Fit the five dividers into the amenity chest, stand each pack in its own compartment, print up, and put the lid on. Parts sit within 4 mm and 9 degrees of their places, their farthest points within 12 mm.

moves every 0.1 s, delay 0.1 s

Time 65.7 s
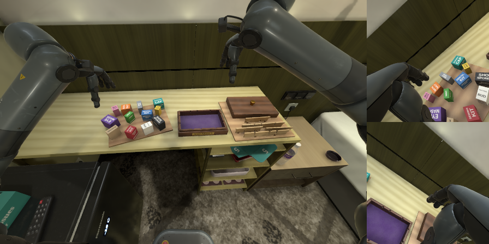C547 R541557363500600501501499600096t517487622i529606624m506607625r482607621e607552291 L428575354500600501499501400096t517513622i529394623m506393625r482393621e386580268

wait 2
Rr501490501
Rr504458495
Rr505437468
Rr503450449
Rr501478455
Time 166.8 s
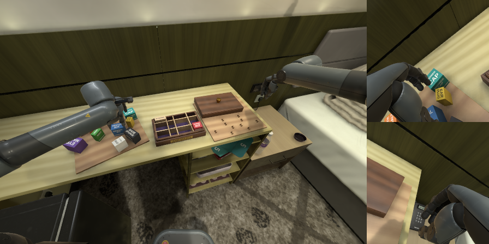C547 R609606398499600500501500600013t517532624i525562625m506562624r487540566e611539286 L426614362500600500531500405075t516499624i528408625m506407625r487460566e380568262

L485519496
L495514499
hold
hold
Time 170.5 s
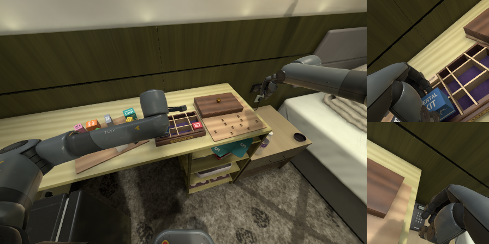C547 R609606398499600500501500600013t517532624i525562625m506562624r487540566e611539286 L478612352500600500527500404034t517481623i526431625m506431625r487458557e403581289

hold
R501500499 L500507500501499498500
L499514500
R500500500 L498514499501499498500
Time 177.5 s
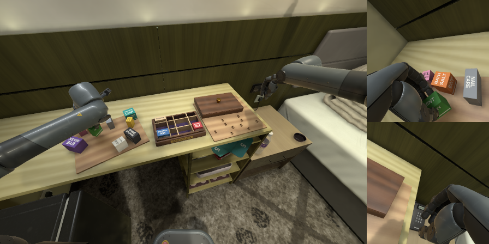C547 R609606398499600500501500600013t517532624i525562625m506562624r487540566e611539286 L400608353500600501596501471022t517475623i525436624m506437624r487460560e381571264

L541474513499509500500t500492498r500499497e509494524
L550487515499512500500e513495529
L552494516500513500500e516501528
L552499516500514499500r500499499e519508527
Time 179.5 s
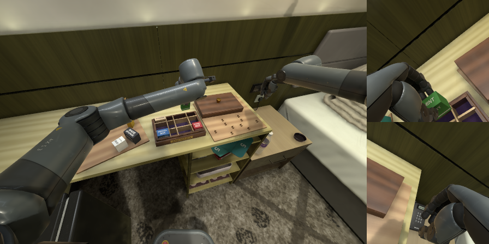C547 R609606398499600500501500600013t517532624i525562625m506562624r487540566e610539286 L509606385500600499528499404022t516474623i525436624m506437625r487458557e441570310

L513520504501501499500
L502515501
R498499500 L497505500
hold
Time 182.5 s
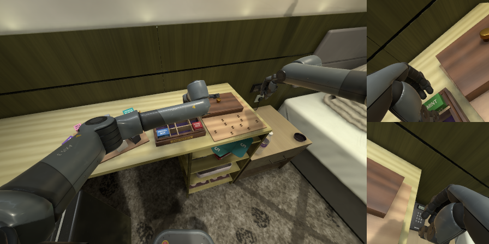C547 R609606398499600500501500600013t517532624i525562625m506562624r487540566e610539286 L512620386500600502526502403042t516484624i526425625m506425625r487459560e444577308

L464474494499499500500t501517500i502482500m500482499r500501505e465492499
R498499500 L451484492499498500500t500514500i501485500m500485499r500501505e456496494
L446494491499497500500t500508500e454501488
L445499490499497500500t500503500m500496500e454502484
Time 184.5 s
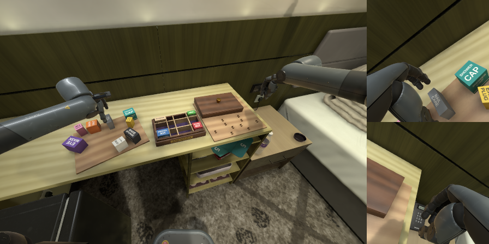C547 R609606398499600500501500600013t517532624i525562625m506562624r487540566e611539286 L401612368500600500541500409082t517502624i528405625m506404624r487460567e377556260

L452510492500499500500
L467516494500499500500
L483520497
L494514499
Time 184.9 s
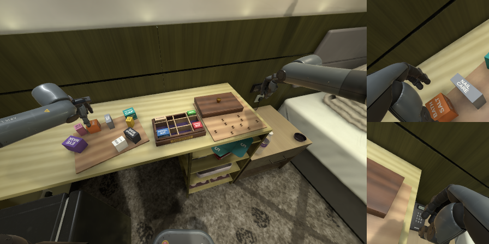C547 R609605398499600500501500600013t517532624i525562625m506562624r487540566e611539286 L386618365500600500543500410082t517502624i528405625m506404624r487460567e376554255

hold
hold
hold
L500500500
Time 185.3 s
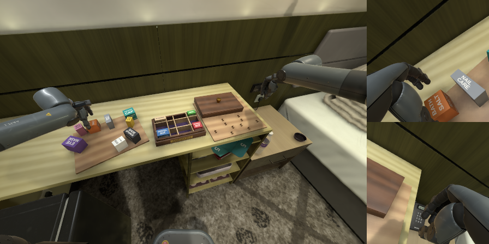C547 R609606398499600500501500600013t517532624i525562625m506562624r487540566e610539286 L385620365500600500543500410082t517502624i528405625m506404624r487460567e376554255

hold
L500502500t500495500i500505500m500506500
L502505501t500489500i499511500m500512500
L502508501t500489500i499511500m500512500
L501510500t500489500i499511500m500512500
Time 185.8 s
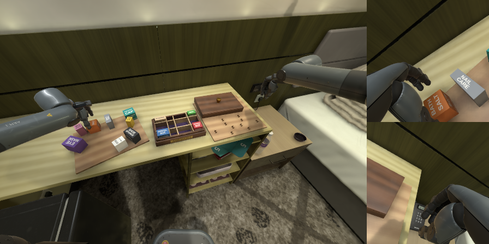C547 R609606398499600500501500600013t517532624i525562625m506562624r487540566e610539286 L386621365500600500543500410066t517495624i527413625m506413624r487460567e376556255

L500510500t500490500i499511500m500512500
L500508500t500490500i499512500m500512500
L500506500t500491500i500505500m500505500
L500503499t500501500i500505500m500499500
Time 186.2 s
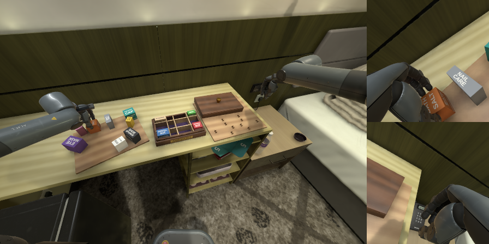C547 R609606398499600500501500600013t517532624i525562625m506562624r487540566e611539286 L386625365500600500543500410041t517484624i526426625m506426625r487460567e376558256

Lt500498499i500502499m500501499
Lt501495499i500504499m500504499r500500497
Lt501493499
L500494500t501492500i500504500m500504500r500500497
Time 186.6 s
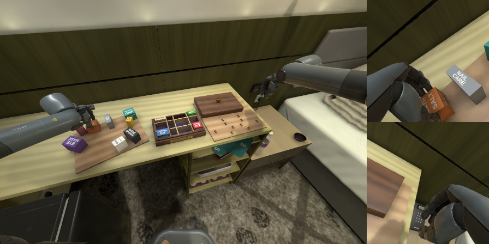C547 R609606398499600500501500600013t517532624i525562625m506562624r487540566e610539286 L386625365500600500543500410041t517484623i526427624m506427624r487460565e376558255

L500482500r500500497
L502467501t501492499m500504499r500500497
L505455501500501500500r500500497
L517455501500504500500
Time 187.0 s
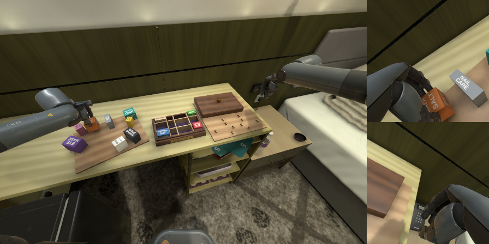C547 R609606398499600500501500600013t517532624i525562625m506562624r487540566e611539286 L387616365500600500543500410040t517483624i526427625m506427625r487460561e376552254

L533465502500510500500i500505499m500504499r500499497
L546479504500515500500
L552490505500520500500
L554497505500522500500t500492499i500504499r500499499
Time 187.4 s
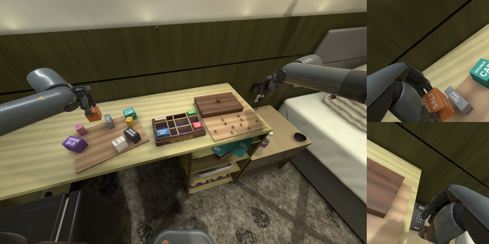C547 R609606398499600500501500600013t517532624i525562625m506562624r487540566e610539286 L402603366500600501527501404040t517484623i526427625m506427624r487459558e377551257

L554499504500523499500e504511516
L555500504500523499500e506512518
L555500504500523500500r500499499e508513521
L555501504500523500500
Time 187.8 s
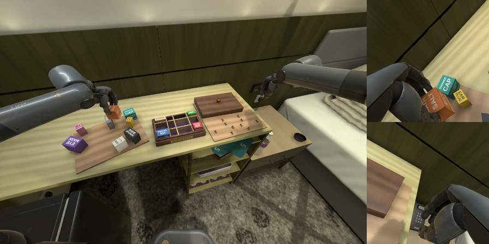C547 R609606398499600500501500600013t517532624i525562625m506562624r487540566e611539286 L425603368500600500493500400040t517484623i526427624m506427624r487458557e379557265

L554500505500523499500
L554500504500523499500
L554499504500523500500
L554500504500522500500
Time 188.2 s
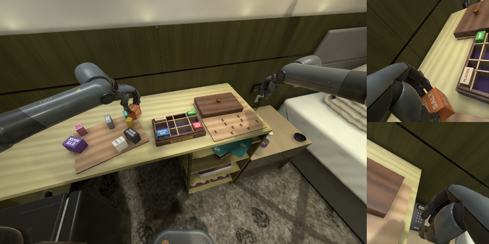C547 R609606398499600500501500600013t517532624i525562625m506562624r487540566e611539286 L452603370500600500455500411040t517484623i526427624m506427624r486457556e386563277

L554499504500522499500
L554500504500523499500
L554499504500523499500
L554500504500523500500e532502530
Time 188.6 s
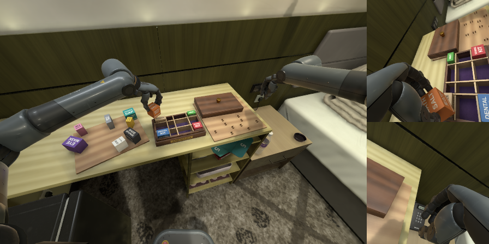C547 R609606398499600500501500600013t517532624i525562625m506562624r487540566e611539286 L475603372500600500428500431040t517484623i526427624m506427624r486457556e398568290

L554500504501523500500
L554500504501522499500
L554500504500522499500
L552503504500519500500
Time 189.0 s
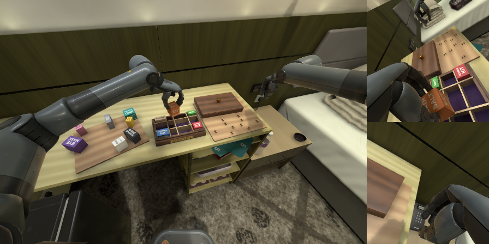C547 R609606398499600500501500600013t517532624i525562625m506562624r487540566e611539286 L496603374501600500410500456040t517484623i526427624m506427624r486457556e415568303

L550509503500514500500
L539515502501508500500
L521520501
L505517500
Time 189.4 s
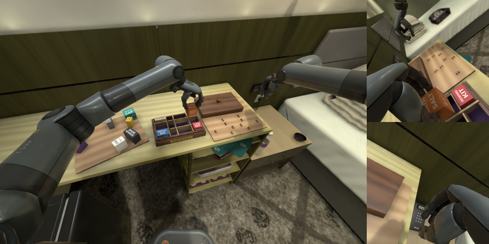C547 R609606398499600500501500600013t517532624i525562625m506562624r487540566e610539286 L515609375500600500404500473040t517484623i526427624m506427624r486457556e429570308

R498499500 L499508500500500499500
L498501500
hold
hold
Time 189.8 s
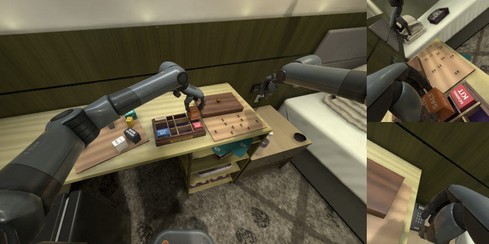C547 R609606398499600500501500600013t517532624i525562625m506562624r487540566e611539286 L515611375501600500404501473040t517484623i526427624m506427624r486457556e430571307

R501500499 L501499500
L501500500
L502502499
L502504499
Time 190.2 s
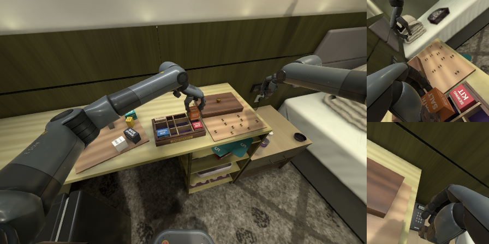C547 R609606398499600500501500600013t517532624i525562625m506562624r487540566e611539286 L516611375501600500404501473040t517484623i526427624m506427624r486457556e430571308

L502507499501500500500
L501510499
L500511499
L499510500e499501499
